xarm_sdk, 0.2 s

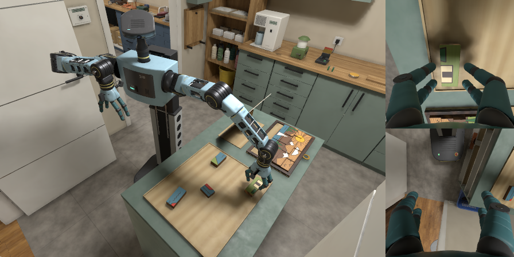R 348 28 1169, 0 0 -100, 0 100 0, 112, tips 19 -66 131, 19 66 131, -19 66 131, -19 -66 131. L 222 738 927, 0 0 -100, -30 -95 0, 50, tips 19 33 131, 19 -33 131, -19 -33 131, -19 33 131. Base. Camera 902 726 1787, -67 -33 -66, -46 89 2
right.set_servo_cartesian([347.9, 28.4, 1169.1, -179.9, -0.2, 180.0])
right.set_gripper_position(850)
right.move_thumb(18.6, -65.8, 131.2)
right.move_index(18.6, 65.7, 131.2)
right.move_middle(-18.6, 65.7, 131.2)
right.move_ring(-18.6, -65.7, 131.2)
left.set_servo_cartesian([221.9, 737.7, 927.3, 180.0, 0.1, -17.7])
left.set_gripper_position(378)
left.move_thumb(18.8, 33.0, 130.6)
left.move_index(18.6, -32.9, 130.8)
left.move_middle(-18.6, -33.2, 131.0)
left.move_ring(-18.6, 33.1, 130.8)
base.move(0.0, 0.0, 0.0)

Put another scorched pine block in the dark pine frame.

right.set_servo_cartesian([347.5, 28.7, 1169.2, -179.9, -0.1, 180.0])
left.set_servo_cartesian([220.8, 737.0, 896.1, 180.0, 0.1, -17.7])
left.set_gripper_position(398)
left.move_thumb(18.8, 34.2, 130.6)
left.move_index(18.6, -34.3, 130.8)
left.move_middle(-18.6, -35.0, 131.0)
left.move_ring(-18.6, 34.9, 130.8)
base.move(-0.1, 0.0, 0.0)
